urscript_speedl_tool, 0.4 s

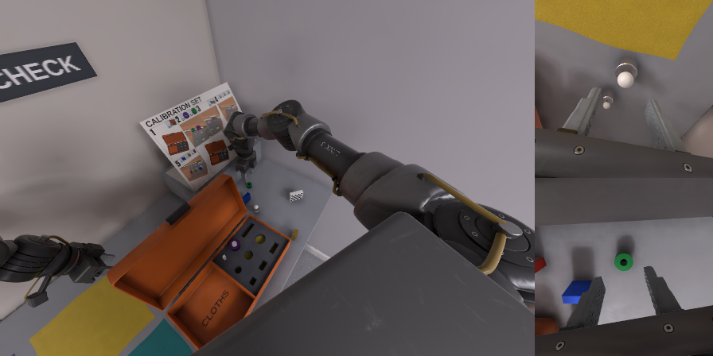R -93 625 579, 0 100 0, 40 0 92, 50. L -474 590 171, 15 97 22, -83 0 56, 56. Base. Head -30 48. Camera 707, 0 74 67, 100 0 0

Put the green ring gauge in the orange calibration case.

speedl(in_tool([-0.001, 0.000, 0.077, -0.01, 0.03, 0.02]), a=5) # right
rq_move(140) # right
speedl(in_tool([0.000, 0.000, 0.000, 0.00, 0.00, 0.00]), a=5) # left
rq_move(125) # left
set_base([0.000, 0.000, 0.000])
set_head([0.00, 0.00])
